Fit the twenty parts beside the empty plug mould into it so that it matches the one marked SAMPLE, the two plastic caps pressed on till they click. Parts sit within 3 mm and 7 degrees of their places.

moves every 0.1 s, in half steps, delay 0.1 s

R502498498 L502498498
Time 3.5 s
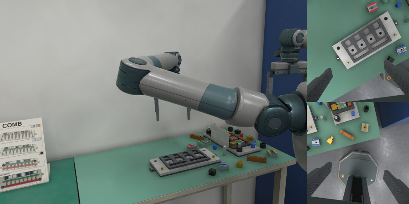C514 R637574506500600500600500494128e718520528 L520592523500600500600500494128e485527445

L502496498
R502500498 L502494496
Re498500504 L502490496e500494502
L502486496e500490502
Re498494506 L502482498e500484504
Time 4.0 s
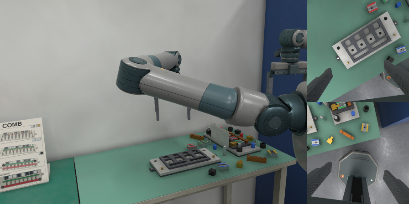C514 R637574506500600500600500494128e718520528 L520591523500600500600500494128e485527445

Re498494506 L502480498e500480504
Re498492506 L502476498e500476502
Re498492508 L502472496e500474502
Re498490508 L502468496e500470502
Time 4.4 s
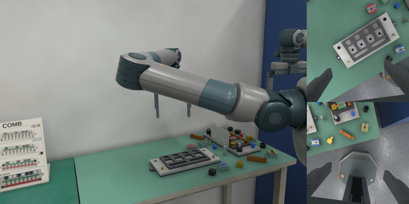C514 R637574506500600500600500494128e718518529 L520587523500600500600500494128e485523445

Re498488508 L502464498e500466502
Re498488508 L502462498e500464504
Re498486510 L502458498e500460504
Re498486510 L502454496e500456502
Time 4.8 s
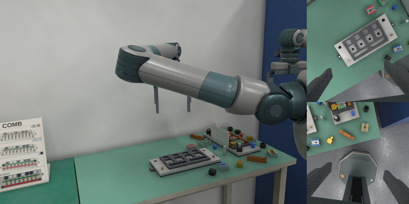C514 R637574506500600500600500494128e718516530 L520581523500600500600500494128e485518445

R502500496e498486510 L502452496e500454502
Re498486510 L502450496e500452502
Re498484510 L502446498e500450504
Re498484510 L502444498e500448504
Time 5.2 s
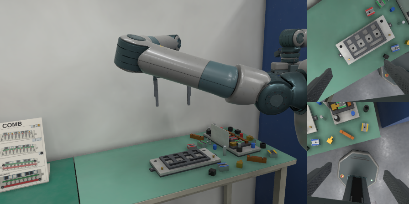C514 R637575506500600500600500494128e718513532 L520572523500600500600500494128e485508445

Re498484510 L502444498e500448504
Re498484510 L500444496e500446502
Re498484508 L500442496e502444502
Re498486508 L502440496e502444502
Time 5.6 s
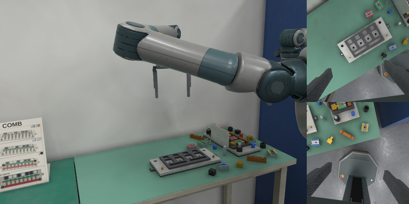C514 R637575506500600500600500494128e717510533 L520563523500600500600500494128e485501445

Re498486508 L502440498e502444504
Re498484508 L502440498e502444504
Re498484506 L502444498e500446504
Re498484506 L502446496e500446504
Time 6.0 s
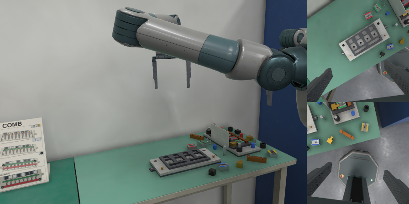C514 R637575506500600500600500494128e717506535 L520552523500600500600500494128e486489445

Re498486506 L502444496e500446504
Re498486506 L502444496e500446504
Re498486504 L502444498e500446504
Re498484504 L502446498e500446504
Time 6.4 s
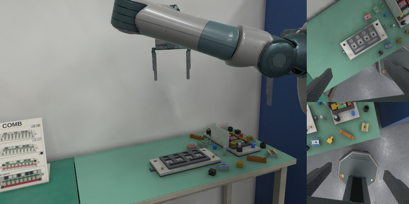C514 R637575506500600500600500494128e716504536 L520544523500600500600500494128e486482445

Re498484504 L502446498e500446504
Re498484502 L502448496e500448504
Re498486502 L502452496e500452504
Re498488502 L502454496e500454504
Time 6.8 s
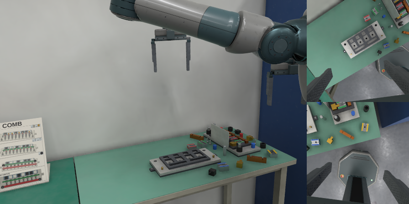C514 R637575506500600500600500494128e716501536 L520534523500600500600500494128e486470445

R502496498e498488500 L502456496e500456504
Re498488500 L502460496e500460504
Re500490500 L502464496e500466504
Re500492500 L502466496e500470504
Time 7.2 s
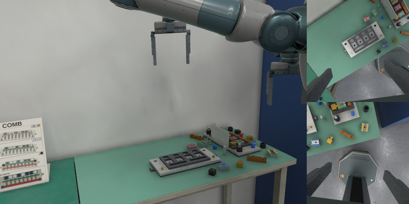C514 R637574506500600500600500494128e716499537 L520528523500600500600500494128e485465445

Re500492500 L502470496e500472504
L504474498e502472504
Re500494500 L504478498e502480504
Re500496500 L502482496e502484504
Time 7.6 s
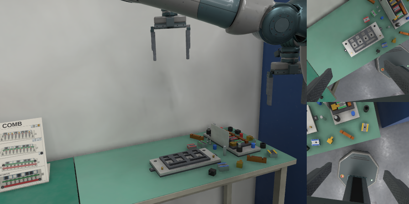C514 R637575506500600500600500494128e716497536 L520523523500600500600500494128e485459445

R502496498 L502484496e500490504
Le500492504
hold
hold
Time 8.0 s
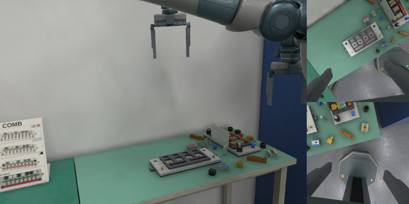C514 R637574506500600500600500494128e716497536 L520521523500600500600500494128e485458445

hold
B501501502
B503507508
B507517518
B512527529
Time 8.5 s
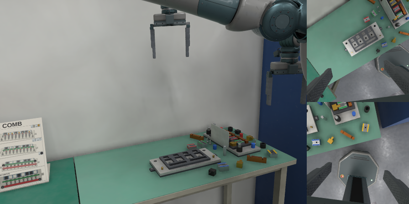C514 R635574507500600500600500496128e709497540 L517521522500600500600500496128e481457443

B515536540
B518544548
B520550555
B522554560
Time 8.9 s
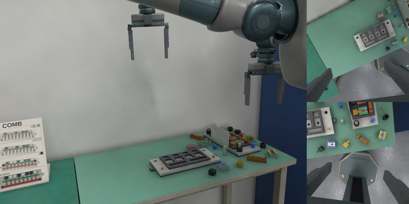C514 R610574512500600500600500507128e684497552 L492521514500600499600500507128e467457432

B522556563
B522557563
B522557562
B522554560
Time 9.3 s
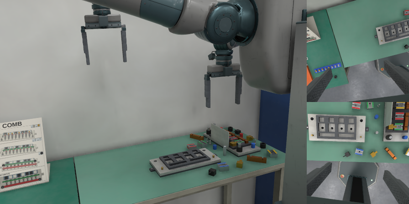C514 R562574513500600500596500528128e620497569 L446522490501600500596500528128e437458402

B520549555
B517543548
B514536540
B511527530
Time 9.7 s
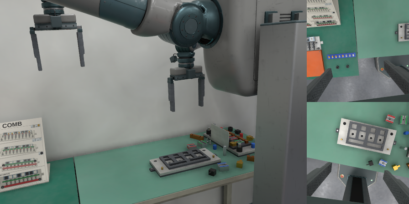C514 R530574508501600500591499541128e586497572 L418522469501600500591499541128e425457383

B508517519
B504507508
hold
hold
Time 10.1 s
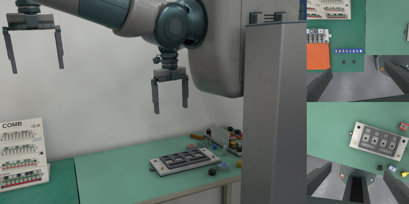C514 R517574504501600500588499547128e569497572 L407522458501600500588499547128e419457374

hold
hold
hold
hold
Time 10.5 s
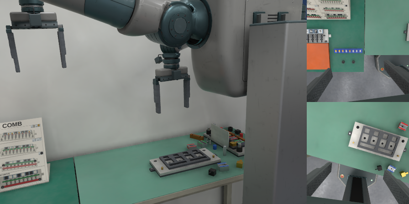C514 R518574505500600500588500547128e568497572 L409521458500600500588500547128e419457374

hold
hold
R526514511500518500460
R543534520500538500460 L504498498
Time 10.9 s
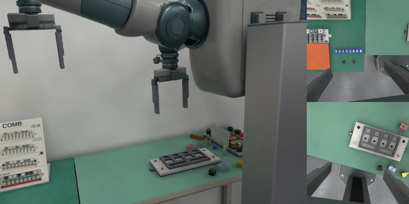C514 R517574505500600500588500547127e569497572 L408521458500600500588500547128e419457374

R569560535500556500460
R588578545500568500460
R606586552500576500462
R614590554500580500500
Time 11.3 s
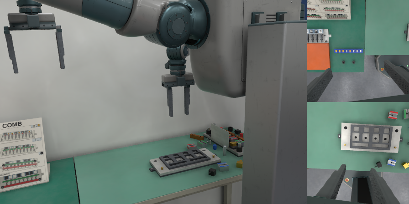C514 R527583510500600500598500520048e579504576 L408522458500600500588500547128e419458374

R620588553502584500500
R622584551502586500500
R626578545502588500500
R633572541500588500500e679550485
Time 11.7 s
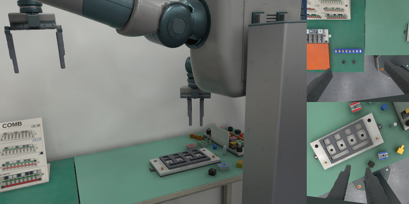C514 R550601520500600500593500463035e614522579 L408521458500600500588500547128e419458374

R639562537500590500500
R645554532500590500500
R649548526502588500500
R651544520502588500500
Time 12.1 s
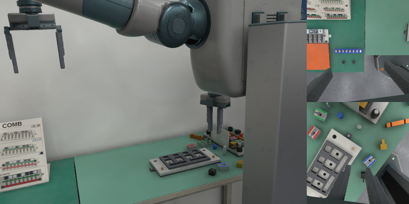C514 R570611526500600499565500424035e639527574 L408522458501600500588500547128e419458374

R650544514500586500500e677486425
R650548512500586500500e665470418
R644560510500582500500
R636572507500580500500
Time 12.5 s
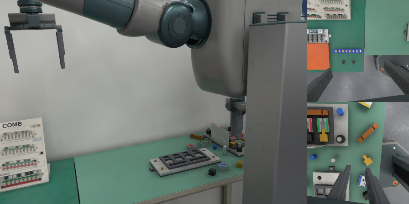C514 R597619529500600499518500402035e671526561 L408521458500600500588500547128e419458374

R612590504500576500500
R584600503502568500500
R548592502502548500500
R524574501
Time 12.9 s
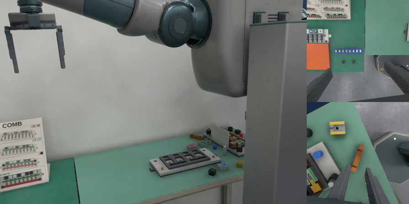C514 R618636530499600500467500406035e688525547 L408521458500600500588500547128e419458374

R506544500500510500500
hold
R500504498500500500500
hold
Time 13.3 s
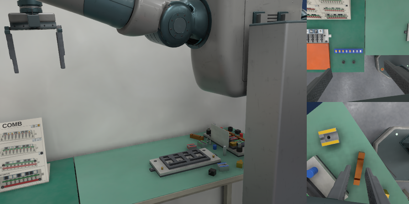C514 R620644530500600500460500408035e688528547 L408522458500600500588500547128e419458374

hold
hold
hold
R500510496500502500500
R500522494500504500500e488512506
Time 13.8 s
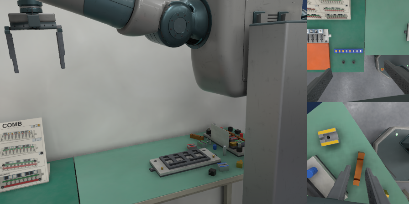C514 R620644530500600500460500408035e687528547 L408521458500600500588500547128e419458374

R500526494500504500500
R502520498
R502512500
hold
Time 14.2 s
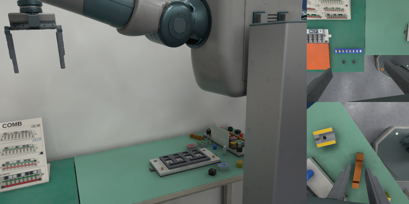C514 R620648530500600500458500409035e686530548 L408521458500600500588500547128e419458374

hold
hold
R500498498500500500464
hold
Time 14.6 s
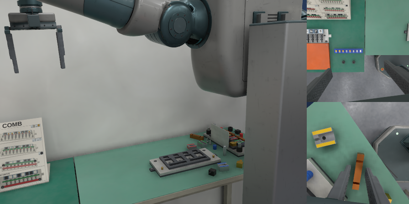C514 R620649530500600500458500409035e685530548 L408521458500600500588500547128e419458374

hold
hold
R498488498500498500500
R492466500500494500500
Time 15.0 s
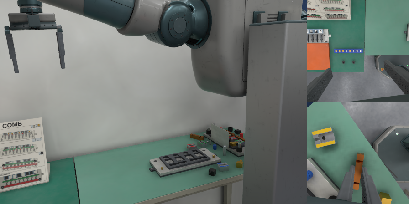C514 R620648530500600500459500409016e685531548 L408521458500600500588500547128e419458374

R470446499500486500500
R436438498500478500500
R404444498500468500500e432520547
R380456499500464500500e402536558
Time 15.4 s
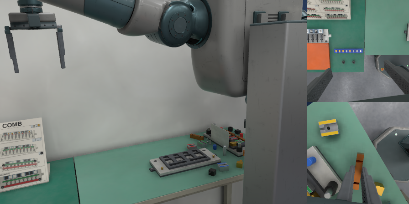C514 R610639530500600500470500405016e681531552 L408521458500600500588500547128e419457374

R368472499500462500500e382544562
R364482499500460500500e368546557
R364490497502458500500e360542553
R364494499502458502500e356532547
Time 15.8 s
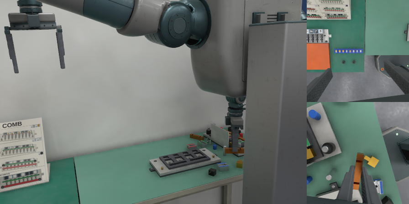C514 R589636530500600500490500400016e665537560 L408522458500600500588500547128e419457374

R364496497500460502500
R364498499500462502500
R370500499500462502500
R382502499500462502500
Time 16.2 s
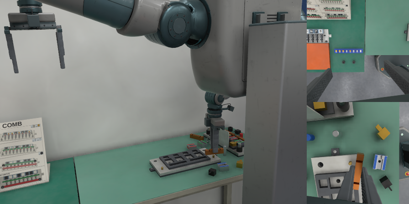C514 R562636530500600500518500402016e634543568 L408522458500600500588500547128e419458374

R408506498500468502500
R440514498502478502500e430504503
R470516497502488502500
R490510500
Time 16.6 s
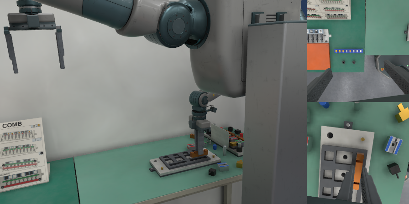C514 R549639530500600500533500406016e620544569 L408522458500600500588500547128e419458374

R498502500500498500500
R502498500
hold
hold
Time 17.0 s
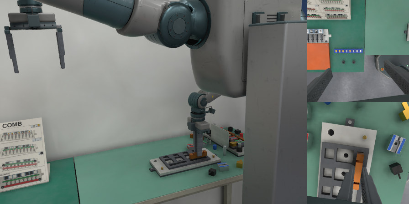C514 R549639530500600500534500406016e619544569 L408521458500600500588500547128e419458374

hold
hold
R504496498
hold
R504496498
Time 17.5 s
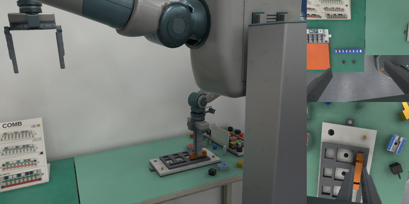C514 R549639530500600500534500406016e619544569 L408522458500600500588500547128e419458374

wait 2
R502498500
R504504500
R504508500
R504510498
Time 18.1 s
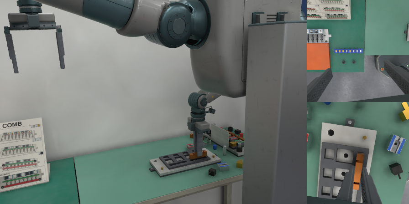C514 R549640530500600500534500406016e619544569 L408522458500600500588500547128e419458374

R502510498
R502512498
R502512498
R502512500
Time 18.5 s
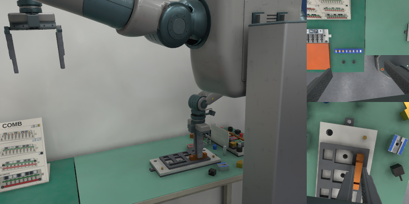C514 R549642530500600500534500406016e619546568 L408522458500600500588500547128e419458374

R502508500
hold
hold
R504500498500500500510
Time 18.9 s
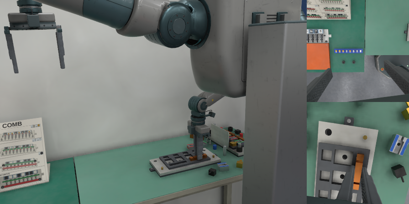C514 R549644530500600500534500406016e619547568 L408522458500600500588500547128e419458374

R504500498500500500506
R504498500
R502482502
R502458506500504500500
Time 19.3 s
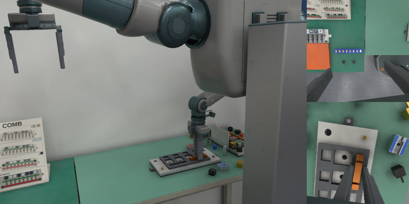C514 R549644530500600500534500406022e619547568 L408522458500600500588500547128e419458374

R507444532500514502500
R511446568502530502500
R518462605502542502500
R523478631502550502514e553458516
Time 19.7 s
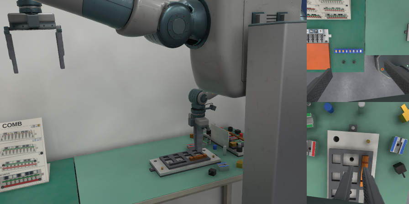C514 R550634540499600501520501402022e625540571 L408522458500600500588500547128e419458374

R524492647502554502500
R524496653504556502500
R522498653504556502500
R524498651504556502500
